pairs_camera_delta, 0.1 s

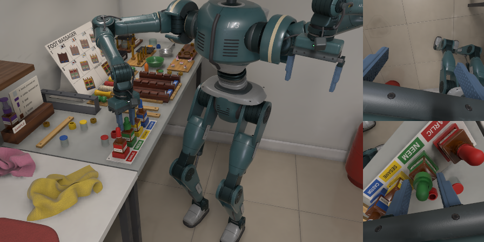R -206 12 1209, -1 84 54, -69 39 -61, 43. L 354 -110 890, -1 85 53, -82 -31 48, 110. Base. Camera 753, 1 -84 -53

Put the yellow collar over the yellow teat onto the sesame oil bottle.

R: position x=+0 y=-2 z=-1 rotation rx=+0.0 ry=-1.5 rz=-0.9 | base forward=+0 left=+0 turn_left=+0.0
